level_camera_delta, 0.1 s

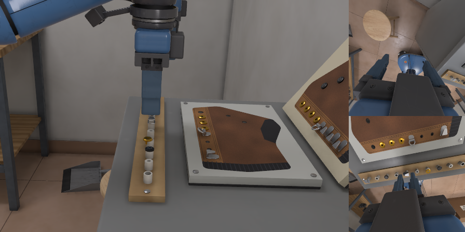R -25 227 593, 0 100 0, 3 0 -100, 21. L -13 217 932, 0 100 0, 25 0 -97, 94. Base. Camera 266, 2 38 92, 100 -5 0

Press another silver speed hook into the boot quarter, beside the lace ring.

R501502500 L501500500 B500500500
